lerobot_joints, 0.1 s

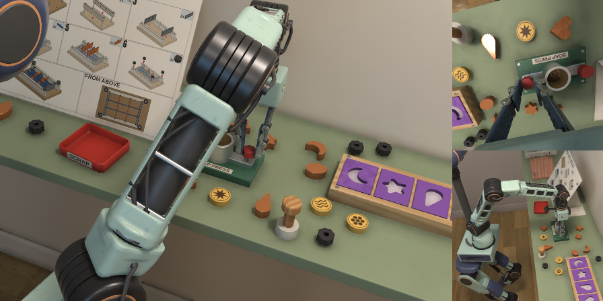R joints 33 28 49 94 -22 69 -172, 523 24 997, 0 0 -100, -23 97 0, 27. Torso joints 293. Camera -412 -400 1794, 70 36 -62, 51 -85 9
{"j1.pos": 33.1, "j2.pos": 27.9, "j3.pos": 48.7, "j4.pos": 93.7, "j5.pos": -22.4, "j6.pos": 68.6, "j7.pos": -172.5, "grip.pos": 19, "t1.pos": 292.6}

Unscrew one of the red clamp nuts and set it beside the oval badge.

{"j1.pos": 33.1, "j2.pos": 27.9, "j3.pos": 48.7, "j4.pos": 93.5, "j5.pos": -22.3, "j6.pos": 68.7, "j7.pos": -172.5, "grip.pos": 27, "t1.pos": 292.6}
